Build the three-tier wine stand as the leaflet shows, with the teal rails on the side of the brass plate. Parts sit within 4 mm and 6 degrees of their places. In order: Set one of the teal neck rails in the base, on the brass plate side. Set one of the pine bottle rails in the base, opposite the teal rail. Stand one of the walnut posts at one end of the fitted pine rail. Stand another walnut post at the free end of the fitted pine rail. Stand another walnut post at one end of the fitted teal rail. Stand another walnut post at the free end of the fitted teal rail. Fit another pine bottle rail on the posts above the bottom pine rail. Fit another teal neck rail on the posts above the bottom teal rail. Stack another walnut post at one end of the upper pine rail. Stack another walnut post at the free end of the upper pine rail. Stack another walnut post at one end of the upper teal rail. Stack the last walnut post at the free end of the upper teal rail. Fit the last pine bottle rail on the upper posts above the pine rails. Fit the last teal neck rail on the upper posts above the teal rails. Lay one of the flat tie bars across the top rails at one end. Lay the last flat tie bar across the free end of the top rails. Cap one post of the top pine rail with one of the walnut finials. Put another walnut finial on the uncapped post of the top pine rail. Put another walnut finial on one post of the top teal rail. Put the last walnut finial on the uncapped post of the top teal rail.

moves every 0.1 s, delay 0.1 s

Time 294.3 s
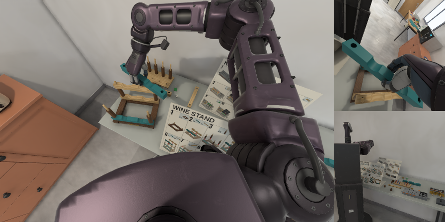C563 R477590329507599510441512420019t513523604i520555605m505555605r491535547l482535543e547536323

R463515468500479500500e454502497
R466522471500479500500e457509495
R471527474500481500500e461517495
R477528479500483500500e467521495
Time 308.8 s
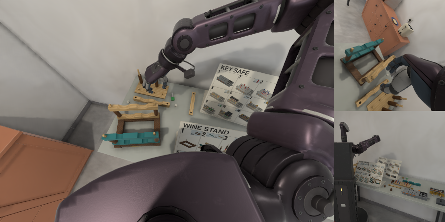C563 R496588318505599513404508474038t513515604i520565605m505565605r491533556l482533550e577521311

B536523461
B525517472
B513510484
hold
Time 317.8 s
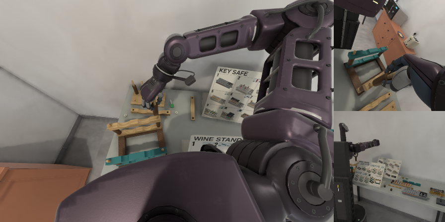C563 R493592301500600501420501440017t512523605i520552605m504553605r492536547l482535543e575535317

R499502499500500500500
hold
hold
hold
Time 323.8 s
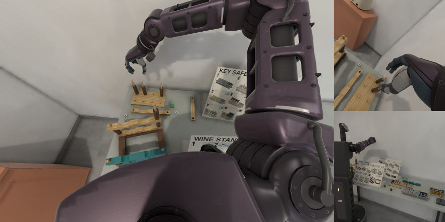C563 R472590344500600500402500520038t513514604i520565605m505565605r492534556l482533550e556528321

R490546533501520500500
R490547530501520500500e473527507
R492544525501518500500e478531506
R494540520500515500500e484533504
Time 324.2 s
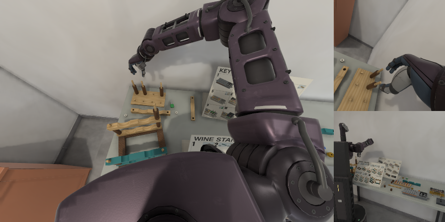C563 R468607357500600500410500545038t513514604i520565605m505565605r492534556l482533550e545535323

R497531512501510500500e489525502
R498524506501506500500
R499515501
R499509499
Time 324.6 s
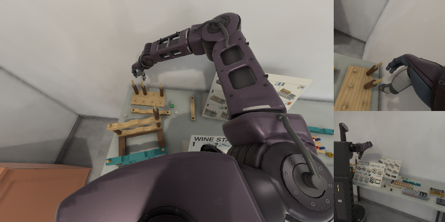C563 R467620362500600500418500558038t513514604i520565605m505565605r492534556l482533550e540545324

hold
hold
hold
hold
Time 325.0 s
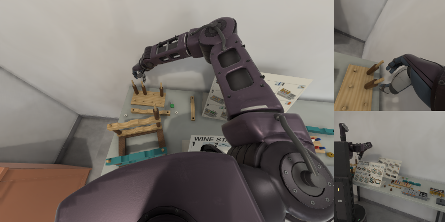C563 R467622363500600500419500558038t513514604i520565605m505565605r492534556l482533550e539547324

hold
R500506499
R500514499
R500524499
R500529499t500501500i500499500m500499500
R500529498t500506499i499497499m500497499r500500499l500500499
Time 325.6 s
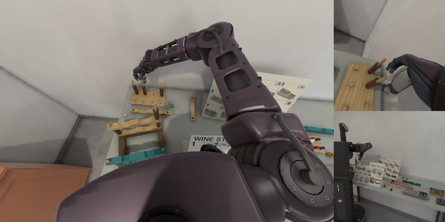C563 R467627363500600500419500558038t513514604i520565605m505565605r492534556l482533550e539550324

R499527498t500503500i500497500m500497500r499500500l500501500
R499522499t500505500i500497500m500497500
R499517499i500496500m500496500l500500501
R500511499t500502500
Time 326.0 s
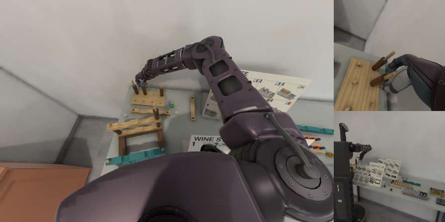C563 R467638362500600500419500558031t513518604i520562605m505562605r491534555l482533550e536558324

R500507499t500506499i500497500m500496499r500500499l500500499
Rt500503500i500496500m500496500r501500500l500500499
Rt500503500i500496500m500496500
Rt500502500i500496500m500496500
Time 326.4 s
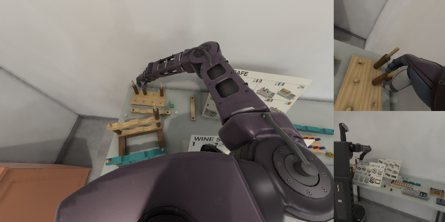C563 R467641363500600500419500558021t513523604i520557605m505557605r491534555l482533550e536561323

Rt500499500i500499500m500501500
Rt501508498i499497499m500498499r500500499
Rt501515496i499494498m500494498r500500497l501500498
Rt502518494i499492498m500492497
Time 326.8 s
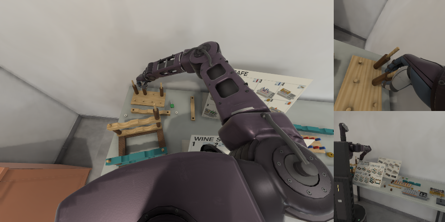C563 R467641363500600500419500558020t513523604i520555605m505556605r492534555l482533550e536561323

Rr500500497
Rt502517495i499490498m499491497l500500498
Ri498490497r499500498
Rr499500498l500500498
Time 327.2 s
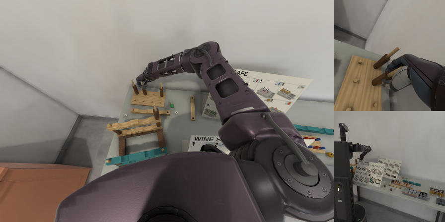C563 R467641363500600500419500558017t513526604i520555605m505555605r492534552l482533547e536561323

R499496499r500500498l501501498
R499490499
R498479497t501517494r500501498l500501498
R497468492
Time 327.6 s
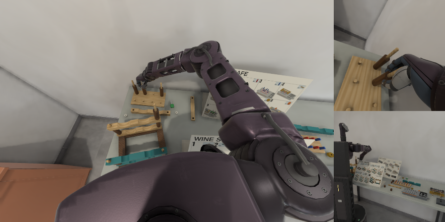C563 R467640363500600500419500558017t513525604i519555605m504554605r492534550l483534545e536560323

R494460483500499500500
R490457472500498500500
R486457463500497500500r500501499l500501499e507466500
R484458458499497500500
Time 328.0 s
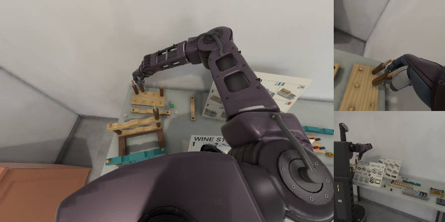C563 R465626357500600500418500557017t513525604i519555605m504554605r492535548l482534543e540550324

R483460456499496499500
R482461455499496499500
R483463455500496499500
R482463454500496500500
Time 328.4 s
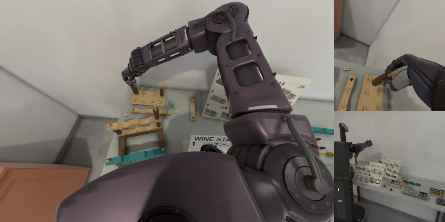C563 R459610342500600500415500553017t513525604i519555605m504554605r492535547l482535543e540539324

R482464453500495500500
R482465452499495500500e485473493
R482468451499495500500e481472491
R482470450499496500500e479475490
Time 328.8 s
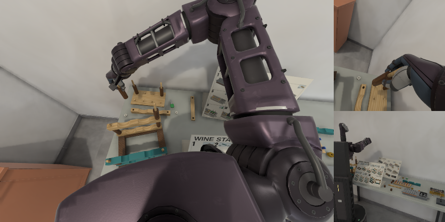C563 R453596324500600500412500548017t513525604i519555605m504554605r492535547l482535543e536529322

R481476447500495500500
R480483446500495499500
R481494449500495499500
R483505455500496500500
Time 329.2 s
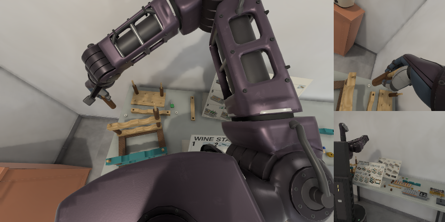C563 R446587305500600500410500543017t513525604i519555605m504554605r492535547l482535543e527522318

R487514466
R492518480e484519502
R497516491499499500500t500517494r500501500e493522505
R499511497e497517504
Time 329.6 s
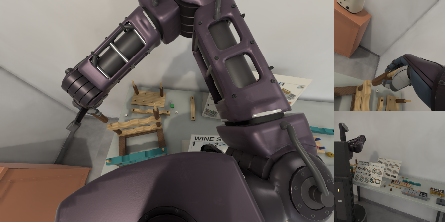C563 R441591291500600501408500540017t513525604i519555605m504554605r492535547l482535543e517524316

R500505499
R500502499
hold
hold
